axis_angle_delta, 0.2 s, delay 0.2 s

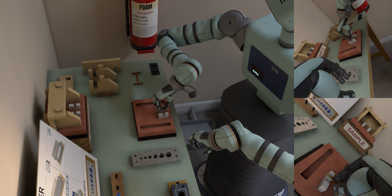R 428 -175 902, 2 2 -100, 94 -35 1, 0, tips 13 32 105, 20 44 106, 5 45 105. L 441 99 972, 0 0 -100, -36 93 0, 23, tips 12 -21 104, 20 -57 105, 6 -58 105. Base. Camera 920 587 1931, -33 -60 -73, -88 48 1

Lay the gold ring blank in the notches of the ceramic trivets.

right position: 0.1 0.0 -0.4; rotation: -0.76 0.52 -0.39 0.9; gripper: 0.0; thumb: 0.1 0.7 -0.2; index: -0.1 -0.4 -0.1; middle: 0.0 -0.3 -0.2
left position: 0.0 0.0 0.0; gripper: 2.3; thumb: 0.0 0.1 0.0; index: 0.0 0.0 0.0; middle: 0.0 0.0 0.0
base: 0.0 0.0 0.0
